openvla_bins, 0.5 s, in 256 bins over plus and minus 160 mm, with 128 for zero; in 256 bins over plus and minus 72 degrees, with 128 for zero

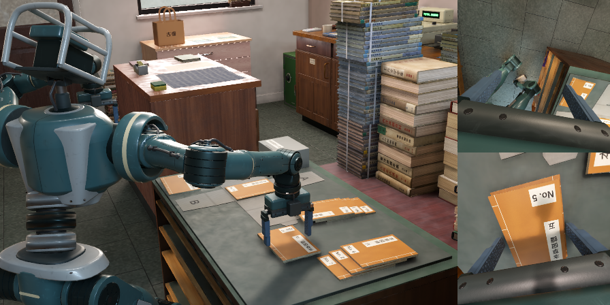R 156 219 1391, 5 94 34, 93 -17 33, 110. L -442 -90 1792, 5 94 34, 93 -16 32, 110. Base. Camera 726, -5 -94 -34

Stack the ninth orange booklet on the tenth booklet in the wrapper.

84 97 186 128 129 128 255 128 128 128 128 128 128 255 128 128 128
